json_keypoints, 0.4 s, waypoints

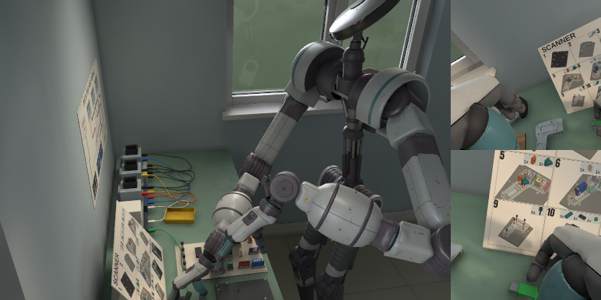R 718 114 721, 14 38 -92, 91 -42 -3, 13, tips 24 35 133, 26 82 135, 9 54 93. L 604 273 1053, 0 0 -100, -100 0 0, 119, tips 21 14 152, 30 -130 154, 6 -130 154. Base. Camera 1069 1058 1911, -40 -78 -49, -89 46 1
{"right": {"points": [700.7, 68.5, 830.6, 703.2, 120.6, 721.3, 732.7, 106.8, 720.3], "thumb": [24.3, 35.0, 133.3], "index": [25.9, 81.7, 135.2], "middle": [8.7, 54.2, 92.9]}, "left": {"points": [604.3, 273.1, 1173.4, 534.9, 273.1, 1053.3, 673.9, 273.1, 1053.4], "thumb": [21.4, 13.5, 151.9], "index": [29.9, -129.6, 153.6], "middle": [5.8, -130.1, 154.5]}, "base": [0.0, 0.0, 0.000]}

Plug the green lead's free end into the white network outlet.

{"right": {"points": [701.2, 67.6, 826.7, 704.2, 119.7, 717.6, 731.7, 107.3, 716.6], "thumb": [24.3, 37.5, 133.3], "index": [26.4, 78.9, 135.3], "middle": [8.5, 54.3, 92.3]}, "left": {"points": [604.3, 273.3, 1173.1, 534.8, 273.3, 1053.1, 673.8, 273.3, 1053.1], "thumb": [21.3, 13.5, 151.9]}}
